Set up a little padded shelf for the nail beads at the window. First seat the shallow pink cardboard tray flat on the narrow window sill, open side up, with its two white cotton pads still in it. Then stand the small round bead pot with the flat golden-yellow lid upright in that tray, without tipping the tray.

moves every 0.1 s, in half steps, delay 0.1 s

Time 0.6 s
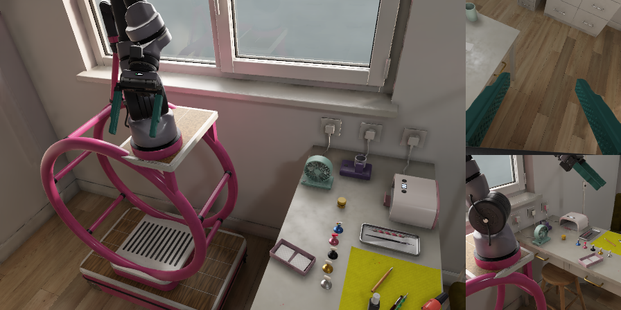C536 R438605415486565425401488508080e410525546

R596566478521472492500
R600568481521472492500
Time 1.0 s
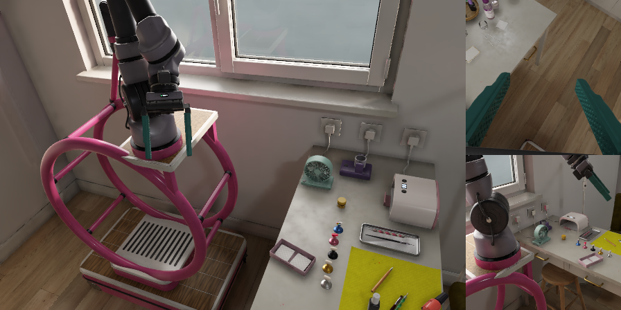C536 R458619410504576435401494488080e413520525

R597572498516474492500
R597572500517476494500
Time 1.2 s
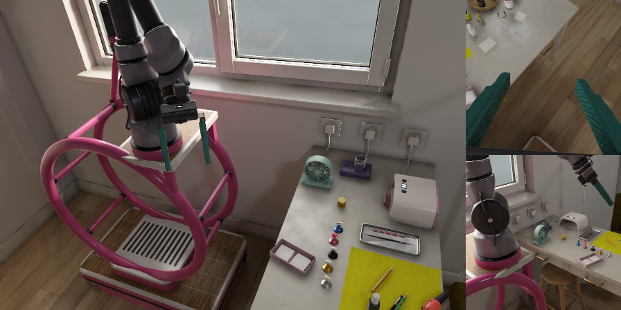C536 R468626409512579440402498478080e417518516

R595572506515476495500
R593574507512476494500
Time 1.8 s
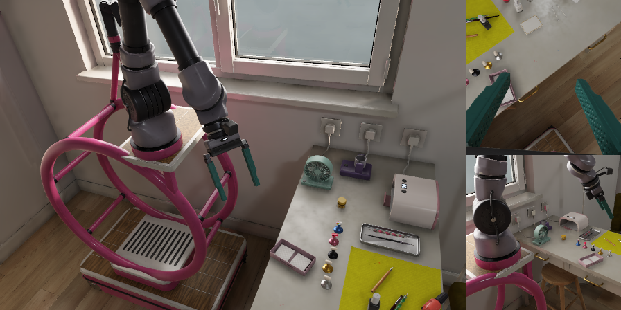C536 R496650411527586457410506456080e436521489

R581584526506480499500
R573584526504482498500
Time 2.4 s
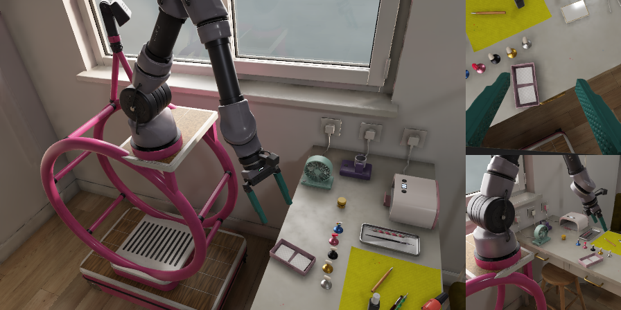C536 R519678418535588467421508439080e472535480

R551596535495480503500
R546598533491480505500
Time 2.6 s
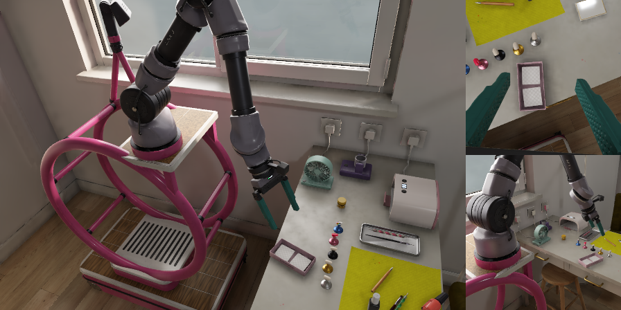C536 R525688421536588468425507434080e485542482

R538600530491482505500
R530604528493486504500e596606530
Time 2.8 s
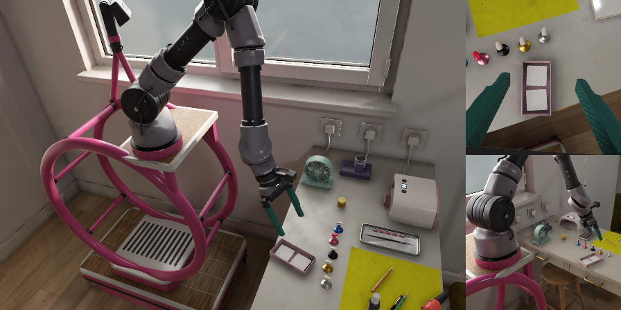C536 R530698424536588468430503429080e497552485

R518602518495490503500e580604516
R508594512e564598506
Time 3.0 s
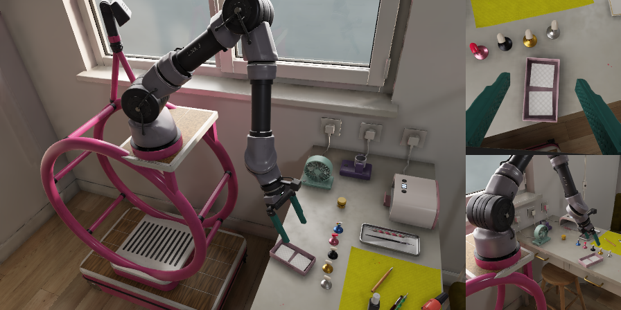C536 R533709426537587468433501426080e507563488

R502576504e547578499
R499552503
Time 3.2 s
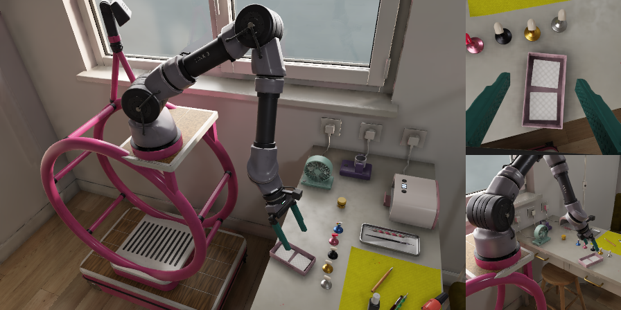C536 R533719427537587468434500425080e514573489

R498528501
hold
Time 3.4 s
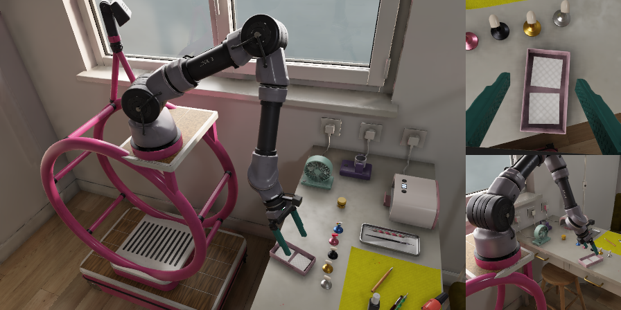C536 R533724427537587468434500425080e517579488

R498500501
hold
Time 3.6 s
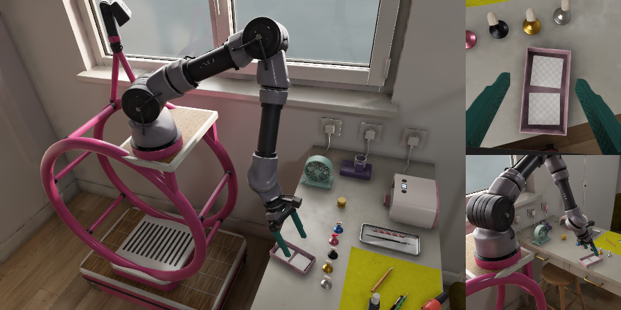C536 R533724427537587468434500425080e518581488

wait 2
R499496503
R499494503
hold
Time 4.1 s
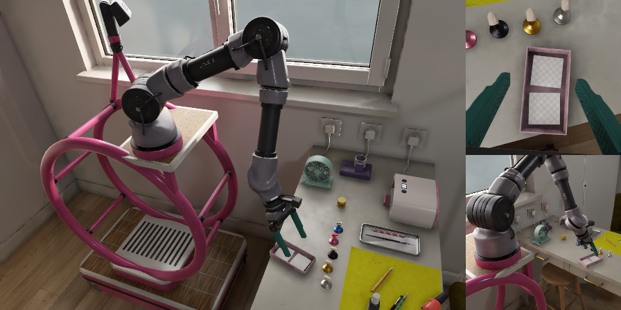C536 R533724427537587468434500425080e518581488

hold
R496500502
R492510502
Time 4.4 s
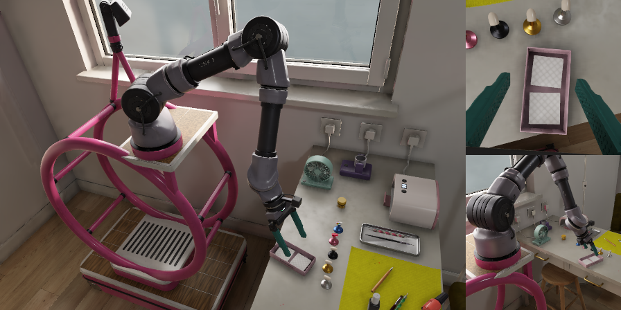C536 R533724427537587468434500425080e518580488

R487524500
R487540500500498500500
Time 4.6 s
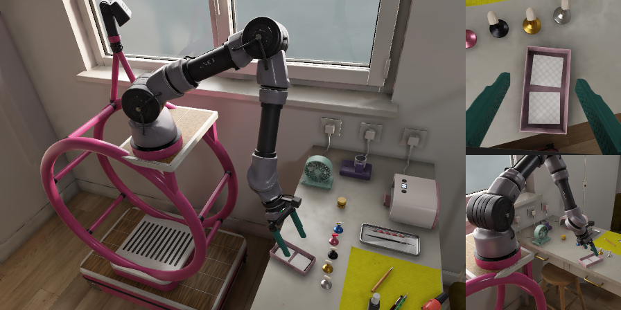C536 R533725427537587468434500425080e518581488

R489548501
R494546501
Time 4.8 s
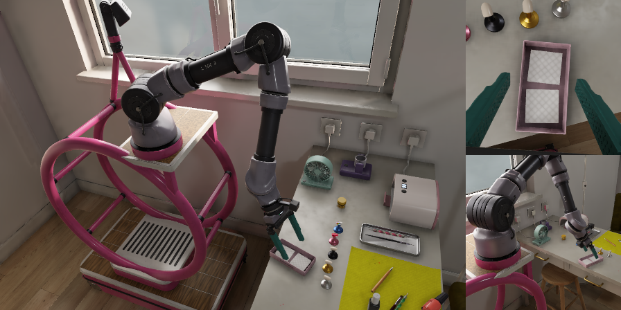C536 R532729427537587468434500425080e520585488

R496536502
R498520501
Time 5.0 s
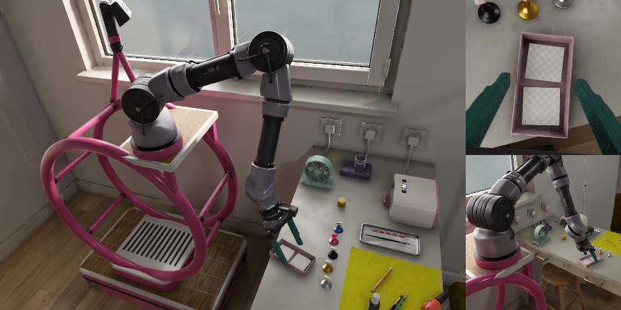C536 R531734427537587468435500424080e522591487

hold
hold
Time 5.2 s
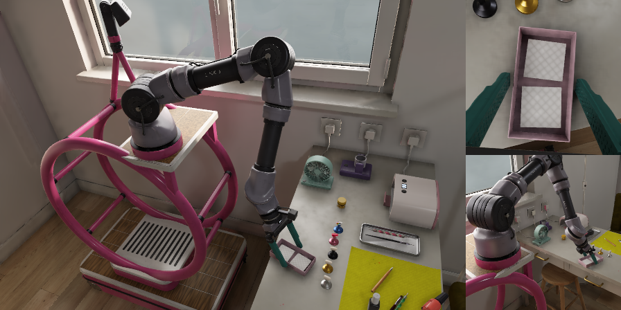C536 R531737427537587468435500424080e523594487

R498496501498500501497
hold
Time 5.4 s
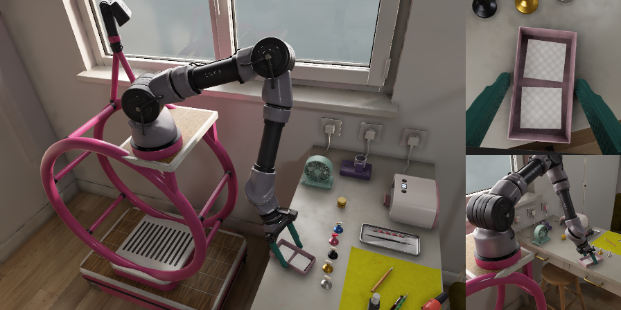C536 R531737427537587468435500424080e523594487

hold
hold
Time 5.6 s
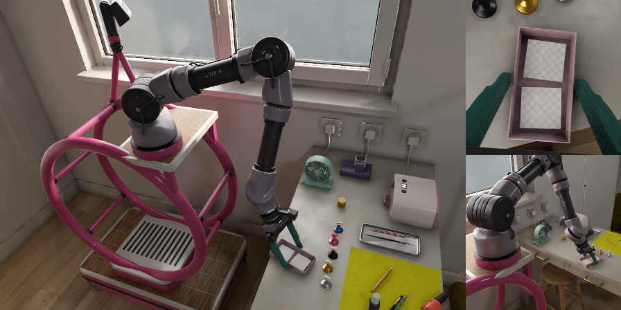C536 R531737427537587468435499424080e523594487

R499498503499500498497
hold
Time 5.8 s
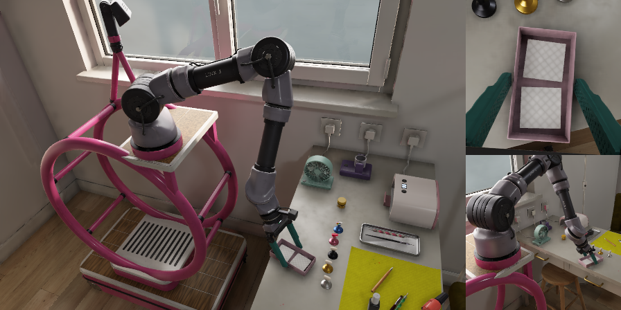C536 R531737427537587468435499424077e523594487

R498498501500500500497
hold
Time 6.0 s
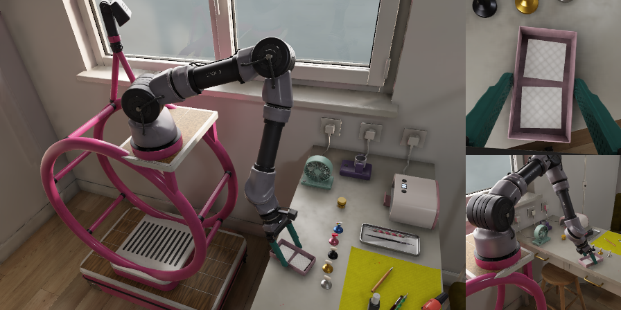C536 R531737427537587467435500424074e523594488

R500496500500500500497
hold
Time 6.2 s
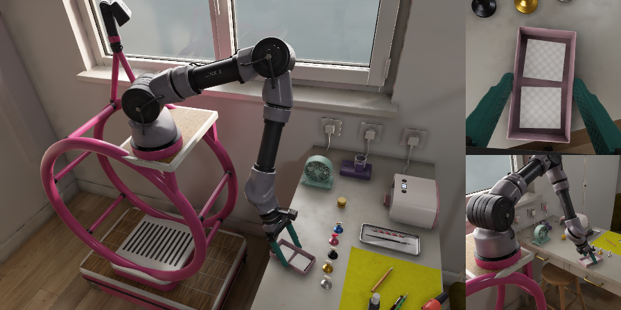C536 R531737427537587468435499424071e523594487

R499498503500500500497
hold
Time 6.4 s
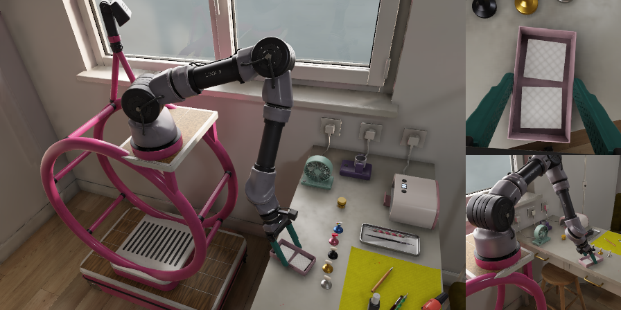C536 R531737427537587468435499424069e523594487

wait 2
R498484501
R498466501
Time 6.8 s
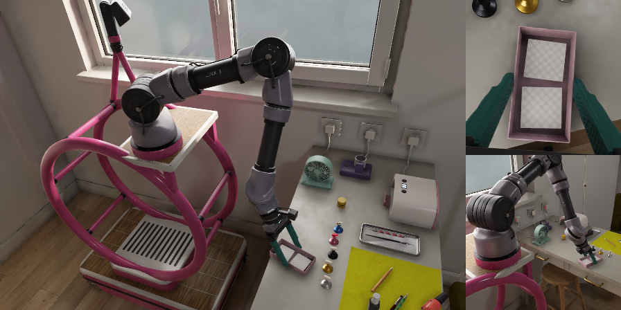C536 R531737427537587468435499424069e523594488

R499440503
R501422506e468420503
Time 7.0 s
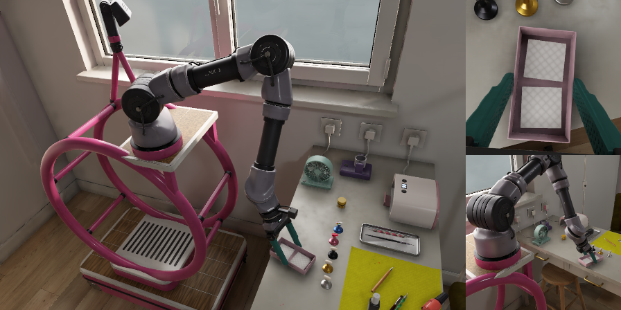C536 R531734427537587468435499424069e522591488

R503404519500498500500e458402515
R506396530500496500500
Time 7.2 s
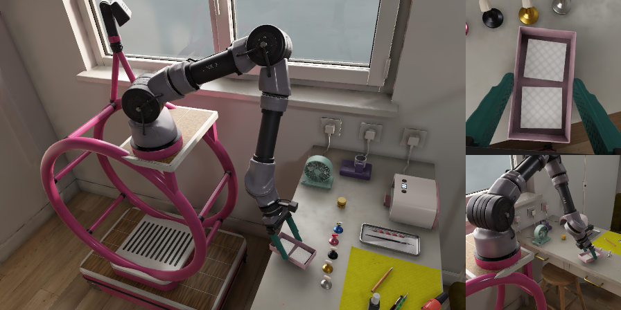C536 R531727428537587468435500424069e519584489

R513398552500494500500
R517408565
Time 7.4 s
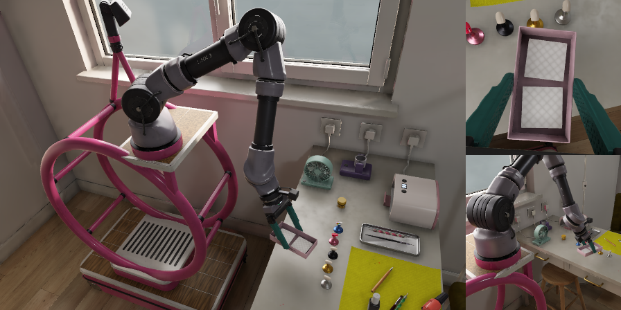C536 R532717430537587468436500423069e514573492

R522422583500494500500
R522436592500494500500
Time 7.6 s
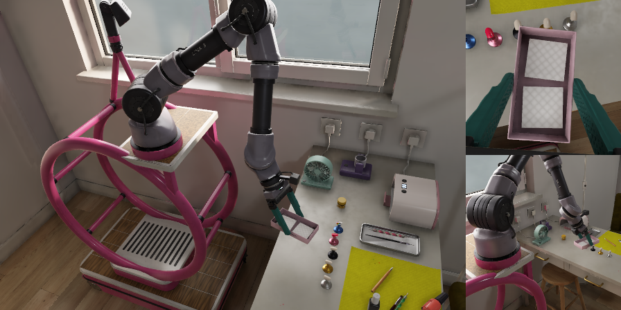C536 R534707437538587469437500422069e509563498

R524448600500494500500
R527456603500494500500
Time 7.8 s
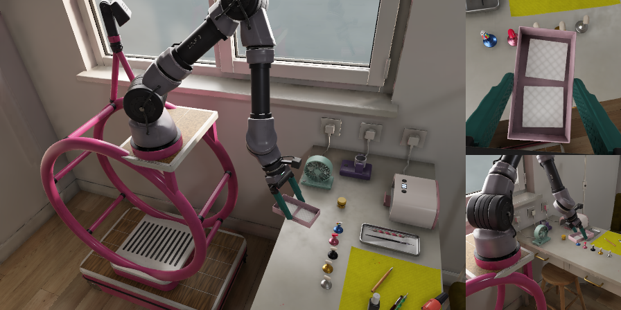C536 R536700446539587470439500421069e504557506

R526460605500492500500
R526460605500492500500
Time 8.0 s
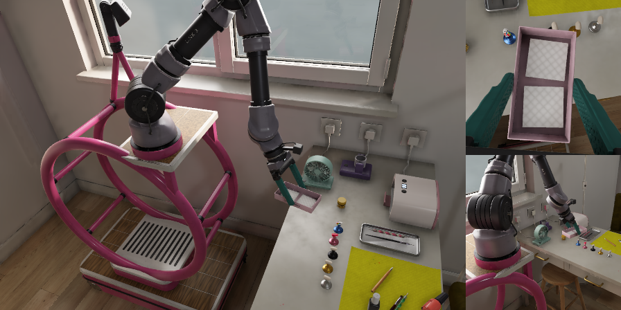C536 R539696456539587471440500420069e500553514

R528458605500494500500
R528460605500494500500
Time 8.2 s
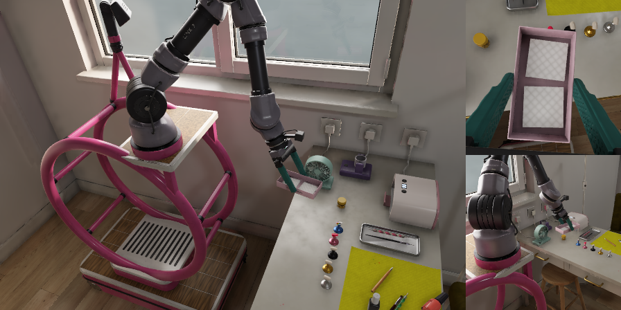C536 R542692467540587472443500418069e496549522

R527460607500494500500
R526460605500494500500
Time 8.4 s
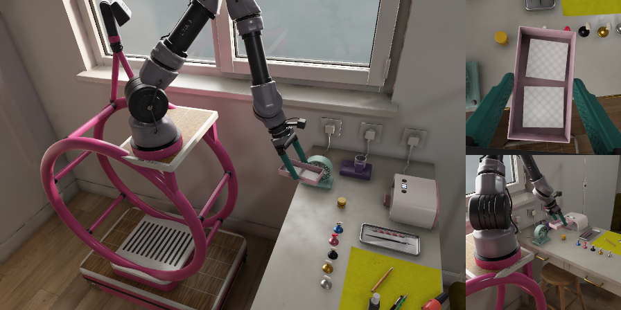C536 R545688477541587473445500417069e491546530

R528458605500492500500
R527458603500492500500
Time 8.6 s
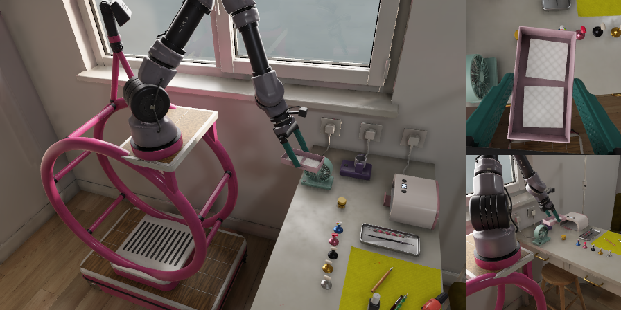C536 R548684488541587473446500416069e486544536

R526460605500492500500
R526460605500494500500
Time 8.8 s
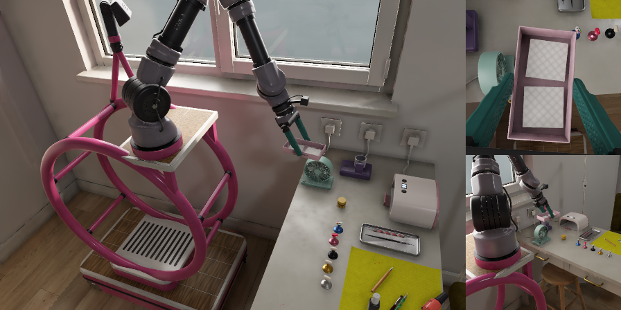C536 R551680499542587475449500414069e480542541

R526460605500494500500
R526458605500494500500
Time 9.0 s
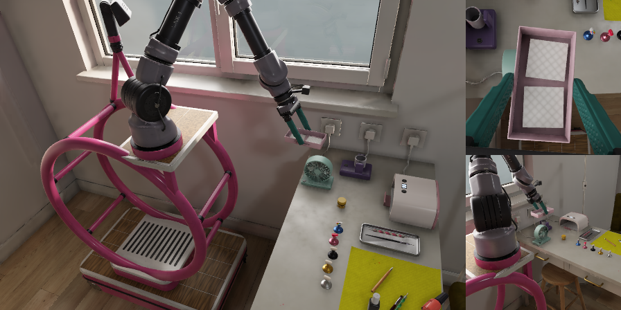C536 R554676510543587476451500413069e476541546

R526460604500494500500e463498537
R528458605500492500500e467500537
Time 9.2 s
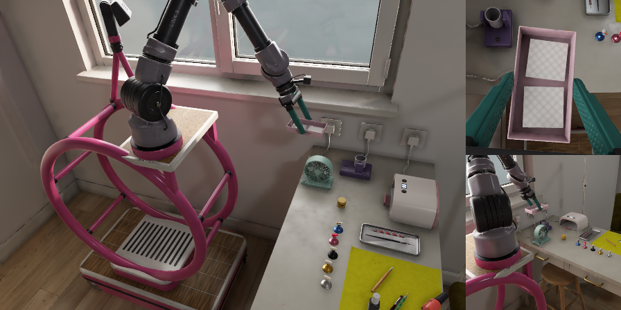C536 R557672520543587476453499412069e472540550

R526460605500492500500e472502532
R527460603502492499500
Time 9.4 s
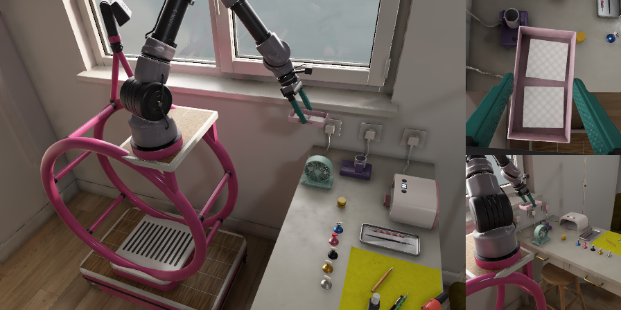C536 R560668531543587477455499411069e468540554

R523464594501494497500
R520468580499496498500
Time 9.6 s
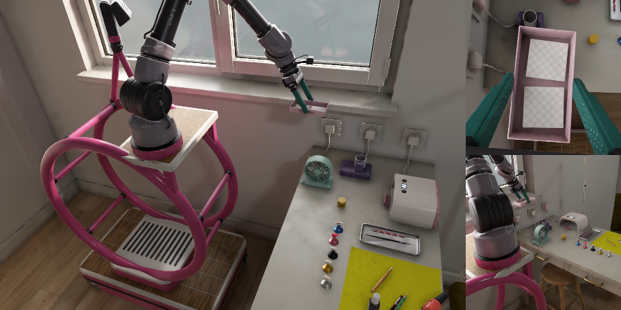C536 R563664542544587479457500410069e466540556

R514476563500496500500
R511482539
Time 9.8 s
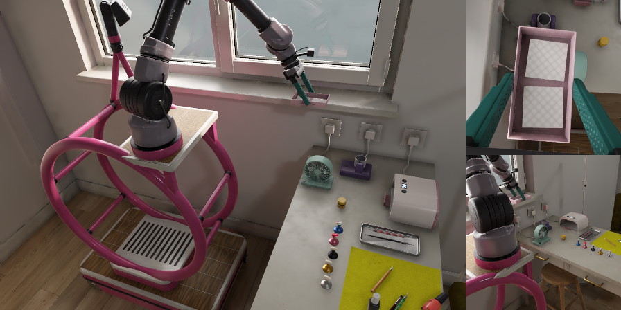C536 R565661550545587479459500409069e464540559

R505490518
hold
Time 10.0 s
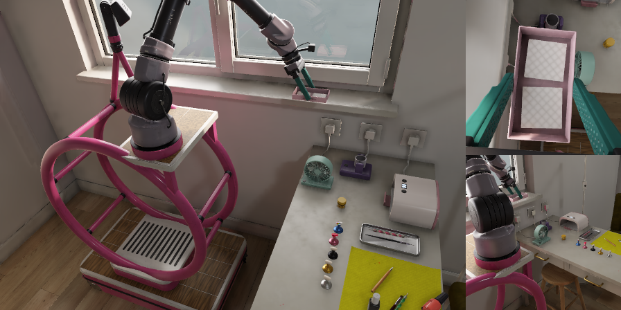C536 R566659555545587480460500409069e464541559

R498498501
hold
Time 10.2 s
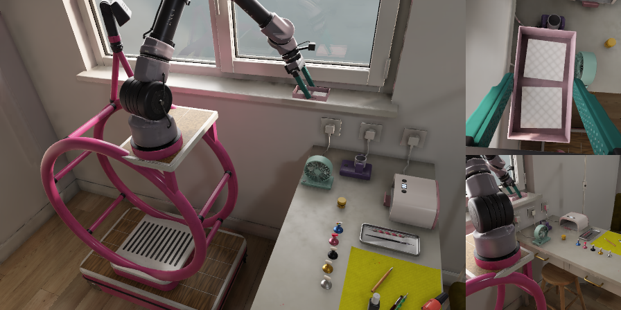C536 R566659556545587480460500408069e464541559

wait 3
R498498496
hold
hold
